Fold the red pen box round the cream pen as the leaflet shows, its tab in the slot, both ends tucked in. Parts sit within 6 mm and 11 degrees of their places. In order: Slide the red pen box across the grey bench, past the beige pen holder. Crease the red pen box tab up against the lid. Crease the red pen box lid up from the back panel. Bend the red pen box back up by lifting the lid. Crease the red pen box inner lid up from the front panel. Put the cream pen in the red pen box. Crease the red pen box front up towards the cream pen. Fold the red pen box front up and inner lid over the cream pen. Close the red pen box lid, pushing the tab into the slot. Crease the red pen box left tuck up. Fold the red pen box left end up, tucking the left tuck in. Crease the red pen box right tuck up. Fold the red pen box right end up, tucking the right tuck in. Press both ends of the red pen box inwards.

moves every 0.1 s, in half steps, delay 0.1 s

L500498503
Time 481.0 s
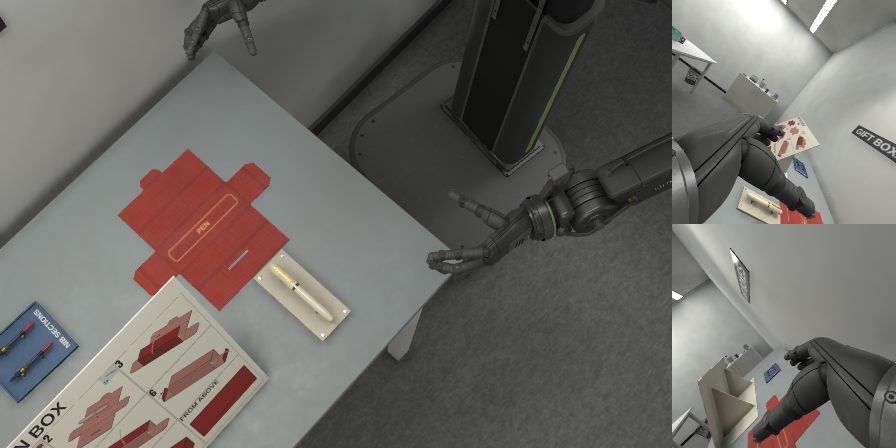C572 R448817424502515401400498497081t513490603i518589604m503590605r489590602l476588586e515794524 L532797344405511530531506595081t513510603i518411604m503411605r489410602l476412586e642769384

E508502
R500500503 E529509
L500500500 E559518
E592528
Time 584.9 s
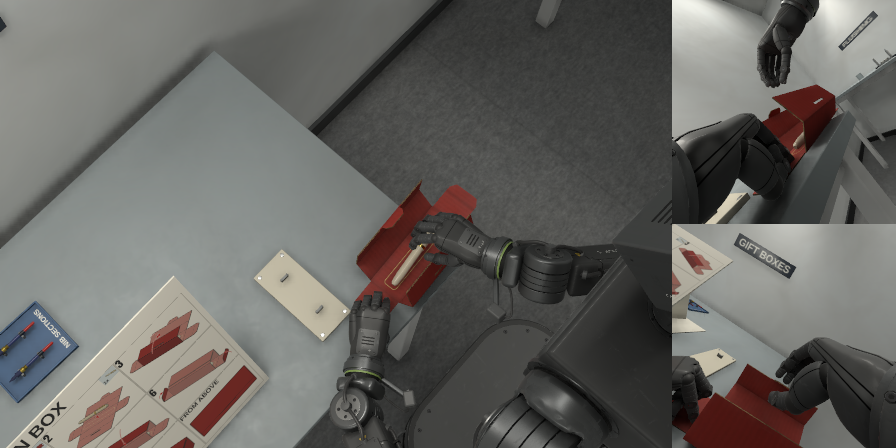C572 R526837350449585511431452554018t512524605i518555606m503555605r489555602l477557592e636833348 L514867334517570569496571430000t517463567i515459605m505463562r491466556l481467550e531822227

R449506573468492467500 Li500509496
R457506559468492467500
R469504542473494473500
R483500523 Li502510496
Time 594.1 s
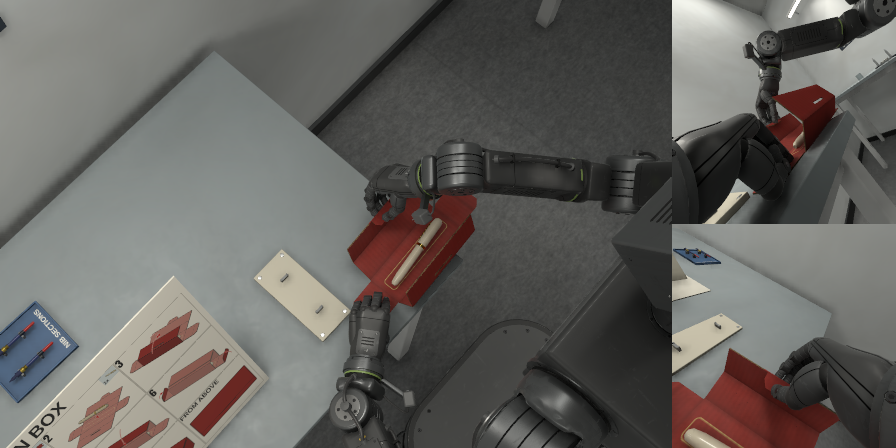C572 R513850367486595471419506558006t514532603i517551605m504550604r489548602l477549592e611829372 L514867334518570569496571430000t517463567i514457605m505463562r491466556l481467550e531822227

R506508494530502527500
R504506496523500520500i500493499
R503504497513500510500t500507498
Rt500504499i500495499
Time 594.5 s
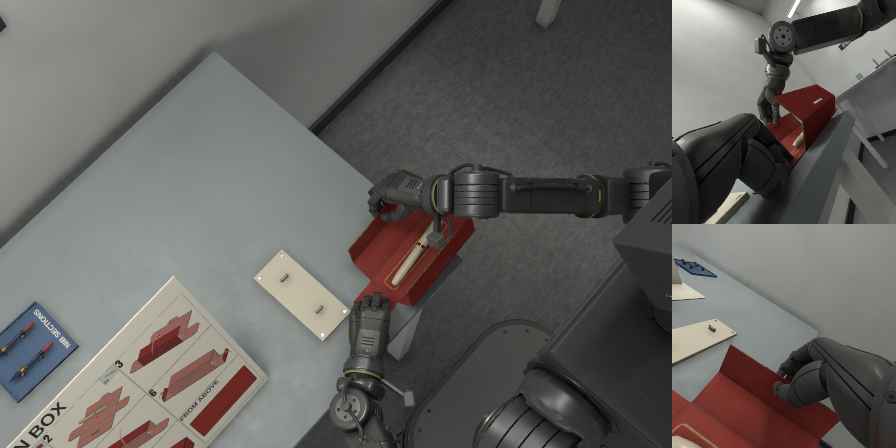C572 R513852367471595487420484557000t514536602i518549604m503549604r489547602l477548592e618831368 L514867334517570569496571430000t517463567i514457605m505463562r491466556l481467550e531822227

Rt500502500i500496499l500499500
Rt499500500i500497499m500500501
Rt499498501i500498500
Rt499498501i500499500m500501501r500501500l500499500
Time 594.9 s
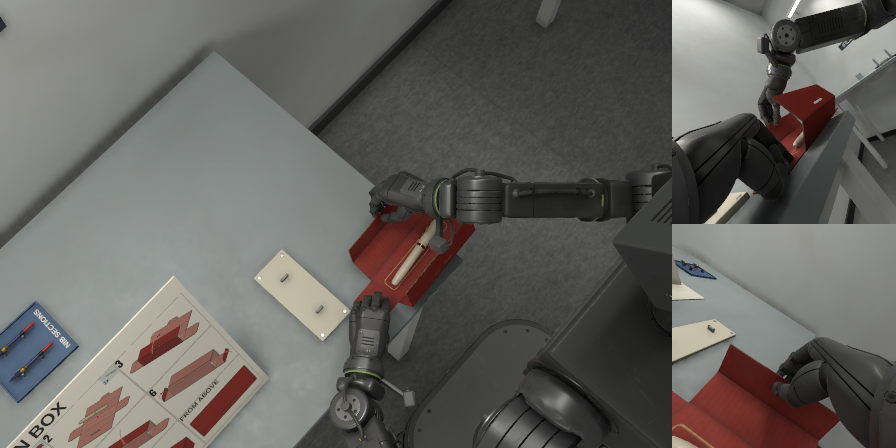C572 R513852367470595489420481557001t513536603i518549605m503549604r489547602l477548592e619831367 L514867334517570569496571430000t517463567i514457605m505463562r491466556l481467550e531822227

Rt499498501l500498500
hold
Rt500499500
Rt500499500r500501501
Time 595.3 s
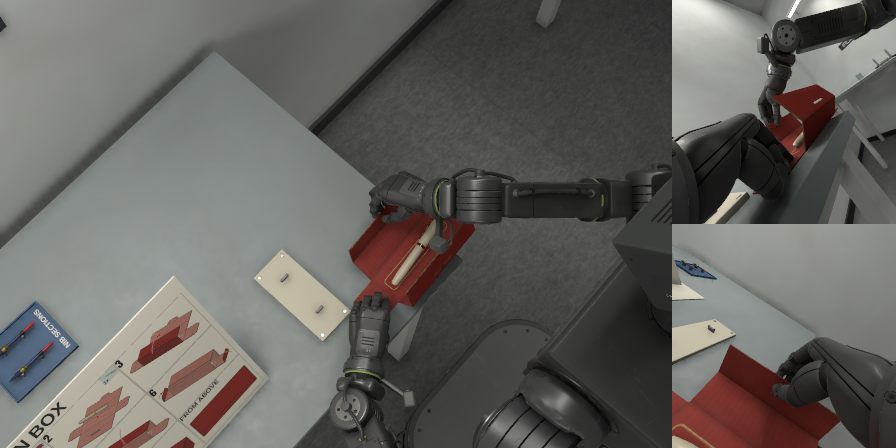C572 R513852367470595489420481557004t513533604i518549605m503550605r489548602l477547592e618831367 L514867334517570569496571430000t517463567i514457605m505463562r491466556l481467550e531822227

R501500499503500503500t500503499i500497499m500499500
R501500499508500509500t501510497i499494498m501497499r500499500
R503500497513500513500t502517493i499491496m501495498r500497499
Rt502517492i499490496l501499499
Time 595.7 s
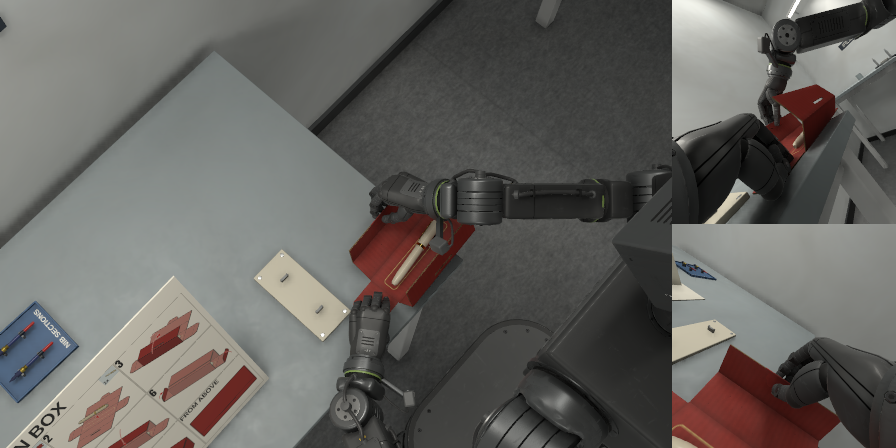C572 R513852367469594491420479556002t513534604i518548605m503549605r489549602l477546592e619831367 L514867334517570569496571430000t517463567i514457605m505463562r491466556l481467550e531822227

Rt502516493m500496499l501498499
R501500501503502503500t502514494r500499500
Ri500489496l501499500
Rr500499500
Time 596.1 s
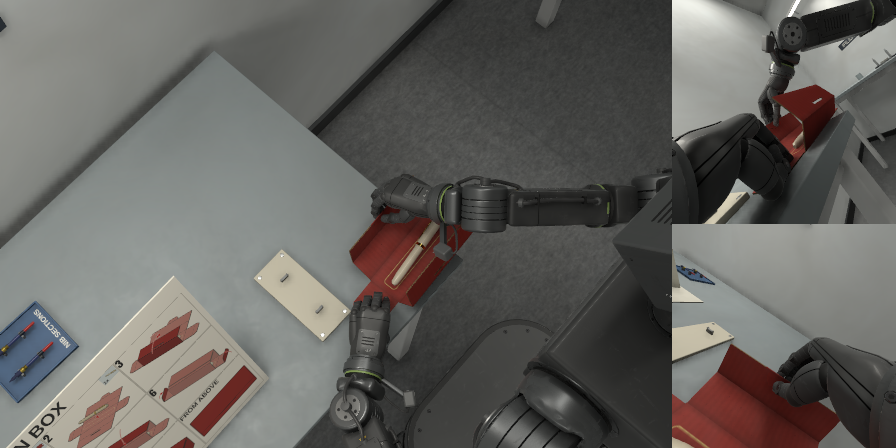C572 R513852367465593495421473555000t513536603i517548605m504547604r489547602l477547592e621832365 L514867334517570569496571430000t517463567i514457605m505463562r491466556l481467550e531822227

Rr501498499l501498499
hold
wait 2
R500502500t501515493r500499500l500499500
R500502503
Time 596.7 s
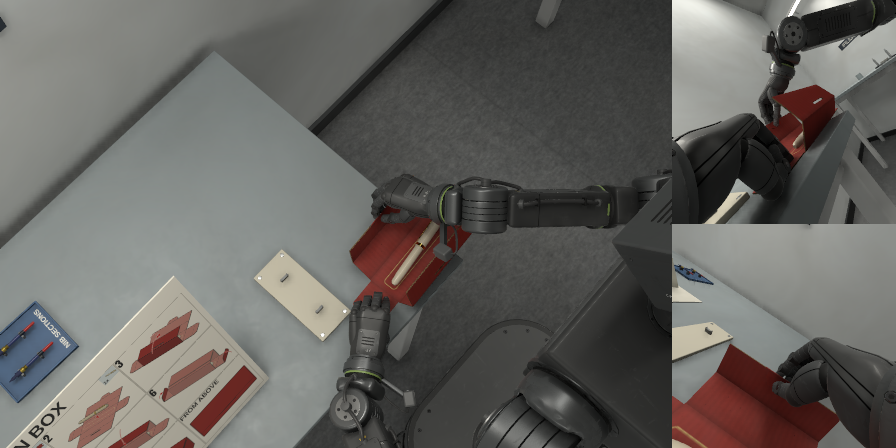C572 R513852367464593495422473556000t514536603i519548605m504547604r490546601l477547592e621832365 L514867334517570569496571430000t517463567i514457605m505463562r491466556l481467550e531822227

hold
Li499500499
Rt500514494m500497498l501498499
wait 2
R508496497503500500500
